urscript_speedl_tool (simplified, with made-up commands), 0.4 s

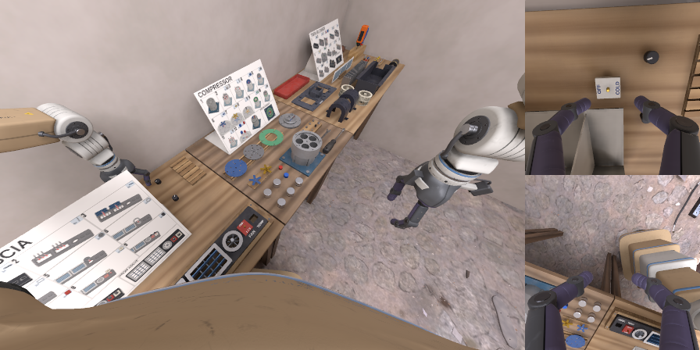R 323 396 183, 0 100 0, -28 0 -96, 50, tips 0 -34 146, 0 33 146. L -462 564 336, 1 100 0, 63 -1 77, 56, tips 0 37 146, 0 -36 147. Base. Camera 647, 0 81 58, 100 0 0

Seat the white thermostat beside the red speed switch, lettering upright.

right: speedl(in_tool([0.000, -0.002, 0.001, 0.00, 0.00, 0.00]), a=5)
right: rq_move(153)
right: set_thumb([0.000, 0.000, 0.000])
right: set_index([0.000, 0.000, 0.000])
left: speedl(in_tool([0.007, -0.013, 0.061, 0.01, 0.01, -0.01]), a=5)
left: rq_move(141)
left: set_thumb([0.000, 0.000, 0.000])
left: set_index([0.000, 0.000, 0.000])
set_base([0.000, 0.000, 0.000])
